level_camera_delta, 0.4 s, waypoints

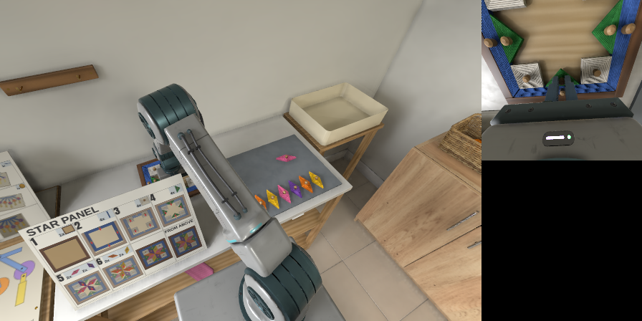R -263 768 535, -1 100 0, 89 1 46, 11. Base. Camera 798, 0 75 66, 100 0 0

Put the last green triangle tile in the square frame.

R500500500500500500513 B500500500
